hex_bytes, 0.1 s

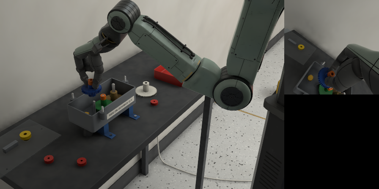R -159 546 951, 0 100 0, -80 0 60, 4, tips 20 39 149, 21 72 150, 8 53 78, -13 50 70. Camera 1528, 0 53 85, 100 0 0

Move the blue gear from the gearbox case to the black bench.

8E47AE7E7800800800FFF80080080080080080080180D7EA80080A7EE
